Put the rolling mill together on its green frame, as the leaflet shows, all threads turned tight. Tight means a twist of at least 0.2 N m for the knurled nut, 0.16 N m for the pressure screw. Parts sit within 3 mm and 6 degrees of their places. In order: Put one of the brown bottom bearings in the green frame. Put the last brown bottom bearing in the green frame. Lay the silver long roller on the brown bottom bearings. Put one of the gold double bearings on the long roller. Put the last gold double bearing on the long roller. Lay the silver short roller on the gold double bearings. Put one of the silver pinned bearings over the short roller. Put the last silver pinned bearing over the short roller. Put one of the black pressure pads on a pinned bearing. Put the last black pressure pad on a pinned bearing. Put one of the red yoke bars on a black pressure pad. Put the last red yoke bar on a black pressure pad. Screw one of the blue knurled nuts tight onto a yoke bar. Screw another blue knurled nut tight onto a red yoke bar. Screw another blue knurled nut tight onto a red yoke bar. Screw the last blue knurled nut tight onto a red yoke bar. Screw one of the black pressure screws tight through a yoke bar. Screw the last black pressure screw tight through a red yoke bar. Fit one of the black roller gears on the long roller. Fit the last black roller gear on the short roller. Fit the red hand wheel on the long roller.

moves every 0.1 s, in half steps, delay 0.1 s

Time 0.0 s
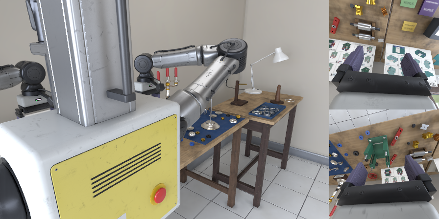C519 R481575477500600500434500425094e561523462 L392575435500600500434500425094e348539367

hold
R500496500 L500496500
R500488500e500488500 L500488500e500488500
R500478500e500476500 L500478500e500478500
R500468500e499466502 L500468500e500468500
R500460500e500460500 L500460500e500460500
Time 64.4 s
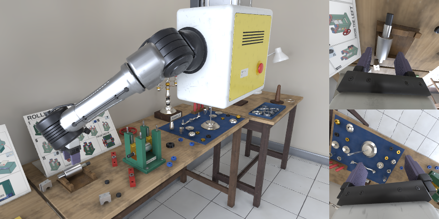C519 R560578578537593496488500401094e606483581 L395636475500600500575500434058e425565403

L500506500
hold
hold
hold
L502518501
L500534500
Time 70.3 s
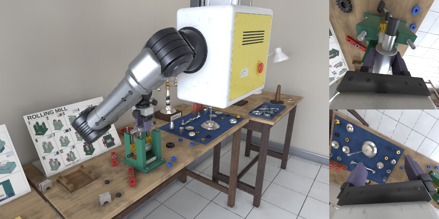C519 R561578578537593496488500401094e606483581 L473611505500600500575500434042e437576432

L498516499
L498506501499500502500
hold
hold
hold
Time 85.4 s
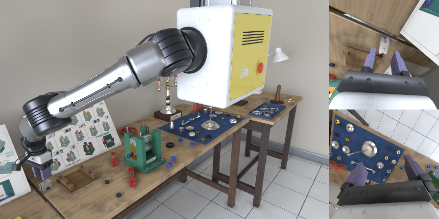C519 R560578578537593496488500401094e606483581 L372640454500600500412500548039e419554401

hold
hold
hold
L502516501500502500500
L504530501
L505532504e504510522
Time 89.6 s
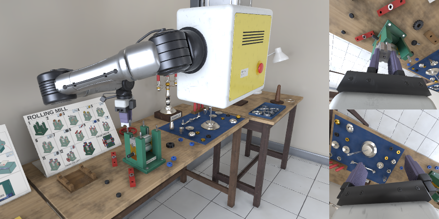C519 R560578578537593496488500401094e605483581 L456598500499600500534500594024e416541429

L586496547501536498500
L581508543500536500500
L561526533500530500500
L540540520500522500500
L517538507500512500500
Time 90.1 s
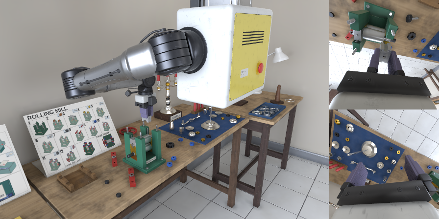C519 R561578578537593496488500401094e605483581 L478599512500600500562500578024e425543450

L504528501
L498516499
hold
L499500502
hold
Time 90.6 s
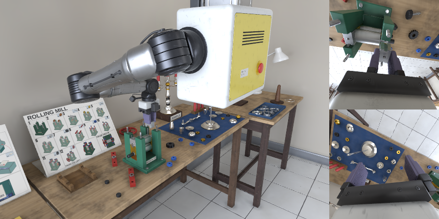C519 R560578578537593496488500401094e606483581 L480606512500600500566500575024e428547451

hold
hold
L501508498
L501518498
L501522498
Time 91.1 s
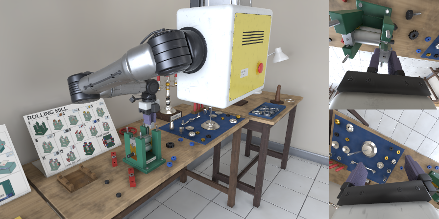C519 R560578578537593496488500401094e606483581 L480607512500600500566500575024e428548451

L500522500
L499522502
L498522501
L498520501
L498520501
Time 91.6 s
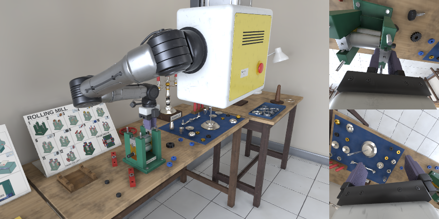C519 R560578578537593496488500401094e606483581 L480614512500600500566500575024e429551451

L499512502
hold
hold
L498508501
L498516501
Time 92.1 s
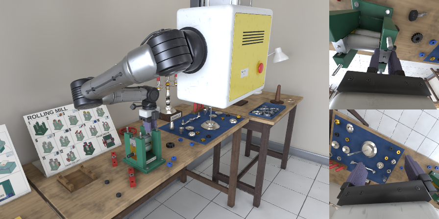C519 R560578578537593496488500401094e606483581 L480616512500600500566500575024e430552451

L498516501
L499512502
L499508502
hold
hold
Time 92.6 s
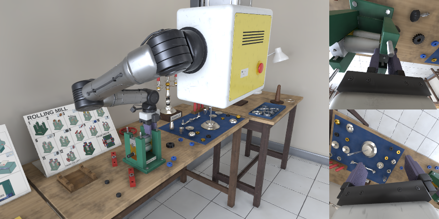C519 R560578578537593496488500401094e606483581 L480619512500600500566500575024e431554451

L498502501502500501510
L498502501502500501509
hold
hold
hold
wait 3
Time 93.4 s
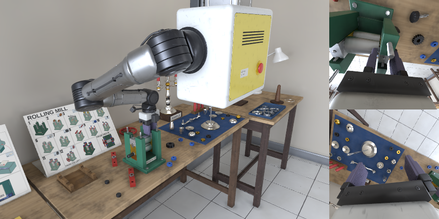C519 R560578578537593496488500401094e606483581 L480620513500600500566500575033e431554450

hold
L500474500
L501444498e486466506
L495428496
L487426488
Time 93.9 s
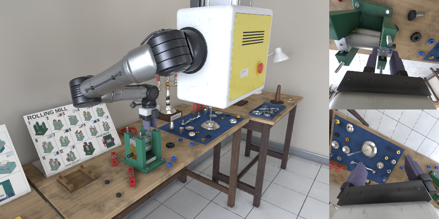C519 R560578578537593496488500401094e606483581 L480612512500600500566500575033e429551451

L471434466
L450450445
L435478430
L433508423498500499503
L435530424
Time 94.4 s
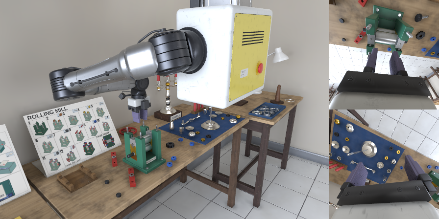C519 R560578578537593495488500401094e606483580 L470599502500600501566500575033e419541438

L436542428
L437550431
L441556432
L444560437
L443566439
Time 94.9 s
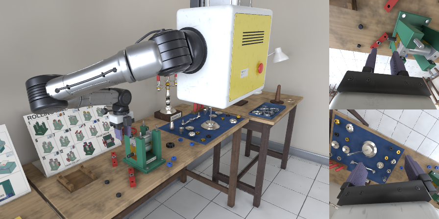C519 R560578578537593495488500401094e606483580 L451612480500600500566500575036e414542413

L447570442
L452574446
L456580451e509514465
L463584457
L473578471
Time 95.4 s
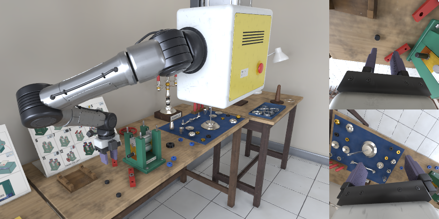C519 R560578578537593495488500401094e606483581 L439631466500600500566500575036e416546398

L485570481
L494550494
L498532499
L500516500
L501506498
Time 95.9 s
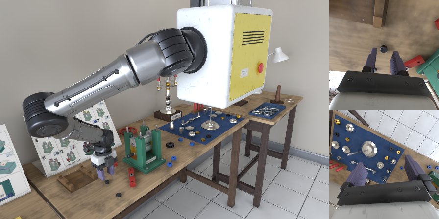C519 R560578578537593496488500401094e606483581 L435647462500600500566500575036e419553398

L500502500
hold
hold
hold
L500514500
L500528500
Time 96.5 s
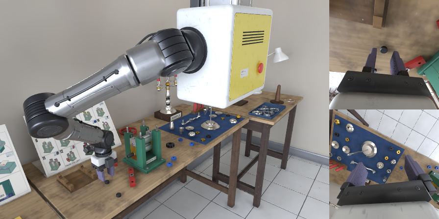C519 R560578578537593496488500401094e606483581 L435648462500600500566500575036e419553398

L500532500
L501528498
L501516498
hold
hold
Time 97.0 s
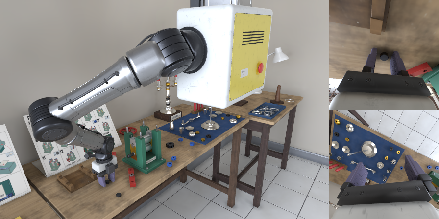C519 R560578578537593496488500401094e606483581 L435655462500600500566500575036e421557400

L500500500500500500464
L500500500
hold
hold
hold
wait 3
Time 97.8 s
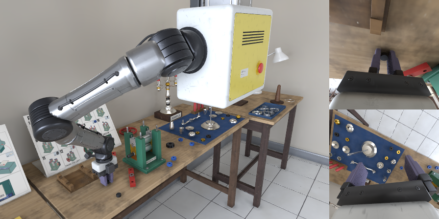C519 R560578578537593496488500401094e606483581 L435655462500600500566500575019e421557400

hold
hold
L501480502
L505456506
L514432517
L526420531
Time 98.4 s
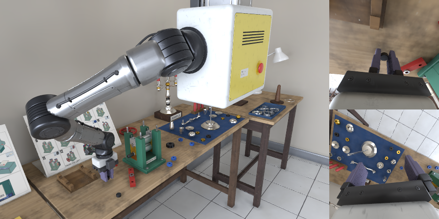C519 R560578578537593496488500401094e606483581 L436648463500600500566500575019e420555399

L535416542
L542416548
L544420549e488474540
L545420551
L546424554
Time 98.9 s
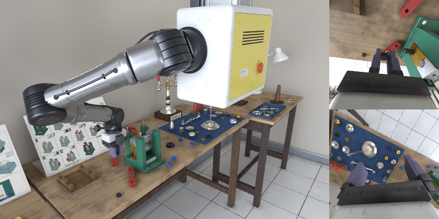C519 R560578578537593496488500401094e606483581 L445628473500600500566500575019e416548405

L550426555
L552430557
L552440557
L544468549
L531498536
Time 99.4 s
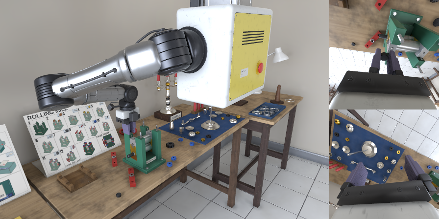C519 R560578578537593496488500401094e605483581 L460607490500600500566500575019e416543421

L516518517
L505524506
L500518500
hold
hold
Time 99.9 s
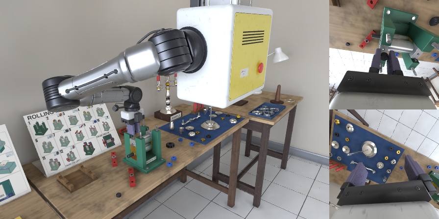C519 R560578578537593496488500401094e605483581 L463611493500600500566500575019e418546428

hold
L498510499500502500500
L498518499
L500522500
L502520501
L501520498
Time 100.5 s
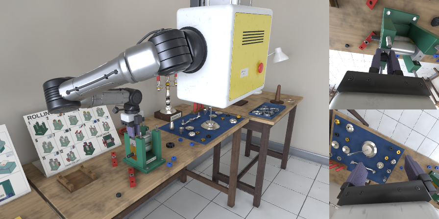C519 R560578578537593496488500401094e606483581 L463614493500600500567500574019e419548428

L501518498
L500510500
hold
hold
L500502500500500500510
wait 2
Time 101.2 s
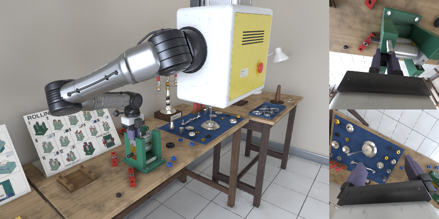C519 R560578578537593496488500401094e606483581 L463618493500600500567500574019e419549428

hold
hold
hold
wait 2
L500464500
L499430496
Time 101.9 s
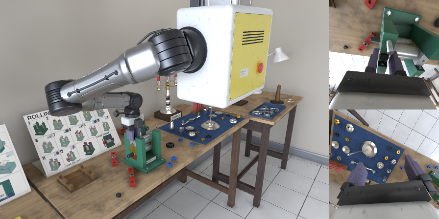C519 R560578578537593496488500401094e606483581 L463617493500600499567500574029e419550428

L492428477
L490446451500500500503
L485484424
L480520408500500500505
L481542402
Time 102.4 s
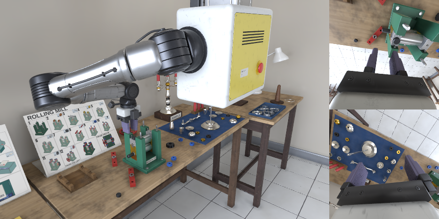C519 R560578578537593496488500401094e606483581 L460605481500600500567500574034e415542418

L483550405e501500408
L481558411e506502412
L480562415
L483566418
L484572422500498500503
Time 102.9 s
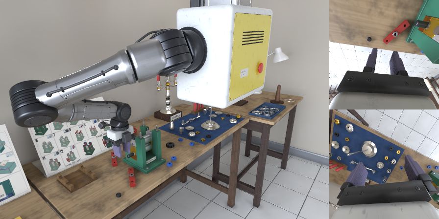C519 R560578578537593495488500401094e606483581 L455620456500600500567500574034e416543393

L485578431
L489582440
L492582458
L494572477
L498552491
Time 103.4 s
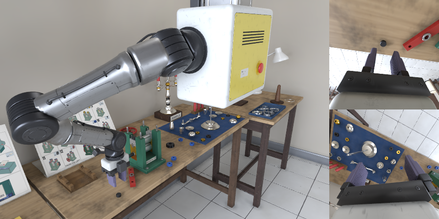C519 R560578578537593495488500401094e606483581 L452641440500600500566500575037e421548380

L501532498
L500516500
hold
L499500502
hold
L500500500
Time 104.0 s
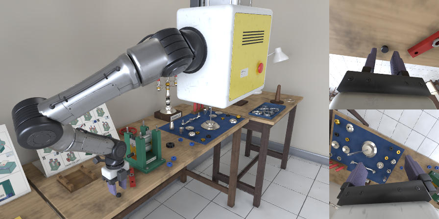C519 R560578578537593496488500401094e606483581 L452648440500600500566500575037e422552382

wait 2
L501514502
L501528504
L501532502
L500528500
L500516500
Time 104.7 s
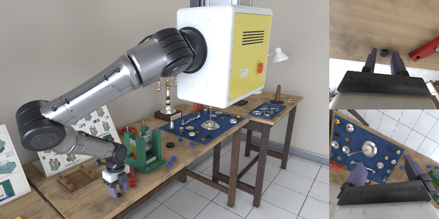C519 R560578578537593496488500401094e606483581 L452653440500600500566500575037e423555384

L500506500
hold
L500500500498500499463
hold
hold
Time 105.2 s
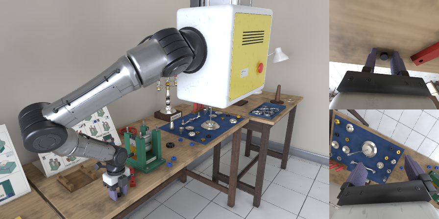C519 R560578578537593496488500401094e606483581 L452655440500600500566500575037e423556384

hold
hold
hold
hold
hold
